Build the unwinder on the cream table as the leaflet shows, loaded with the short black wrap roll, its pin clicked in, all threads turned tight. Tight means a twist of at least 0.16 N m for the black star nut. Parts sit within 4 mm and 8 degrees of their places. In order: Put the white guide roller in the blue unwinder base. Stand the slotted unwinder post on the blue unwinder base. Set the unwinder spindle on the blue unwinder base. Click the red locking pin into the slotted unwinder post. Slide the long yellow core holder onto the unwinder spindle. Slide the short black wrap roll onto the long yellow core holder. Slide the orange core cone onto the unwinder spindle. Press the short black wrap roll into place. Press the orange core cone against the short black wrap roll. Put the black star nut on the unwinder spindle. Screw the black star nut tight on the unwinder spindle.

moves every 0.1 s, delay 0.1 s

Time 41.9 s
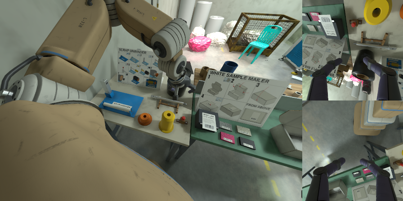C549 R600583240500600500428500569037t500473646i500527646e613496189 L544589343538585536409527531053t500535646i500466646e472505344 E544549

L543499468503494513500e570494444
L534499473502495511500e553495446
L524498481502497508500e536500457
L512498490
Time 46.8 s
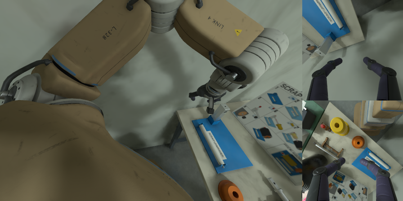C549 R600582240500600500428500569037t500473646i500527646e612495190 L561589331517589542403507524053t500535646i500466646e505502318 E544549

E494500
E475499
E444498
E410497
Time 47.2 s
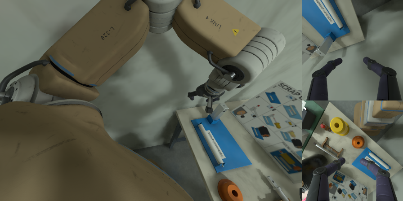C549 R599582243500600500426500568037t500473646i500527646e614495192 L559589332515589542402507521053t500535646i500466646e503502317 E543549

E381497
E360496
E353496
E357496
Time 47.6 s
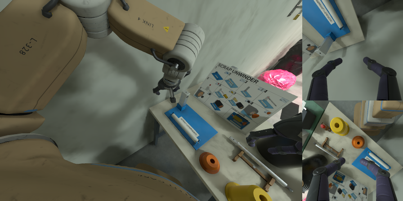C549 R586582283500600500405500530037t500473646i500527646e620496243 L511590347496589545403507478053t500535646i500466646e466502310 E518548

E374496
E402497
E437498
hold
